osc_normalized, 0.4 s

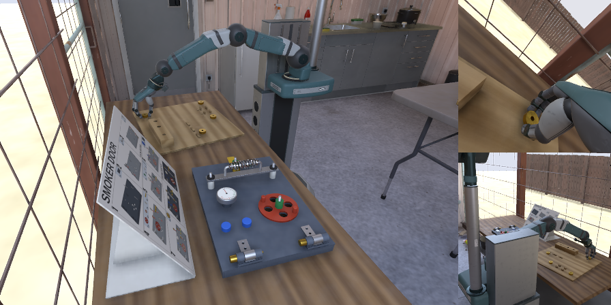R 16 -768 25, 0 0 -100, -8 -100 0, 23, tips 15 28 124, 24 65 125, 6 66 125. Base. Camera 1289 -803 581, -80 29 -53, 33 94 1

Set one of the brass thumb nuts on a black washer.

[0.028, 0.013, 0.283, -0.001, -0.003, 0.016, 0.83, 0.000, 0.000, 0.000, 0.000, 0.000, 0.000, 0.000, 0.000, 0.000, 0.000, 0.000, 0.000]
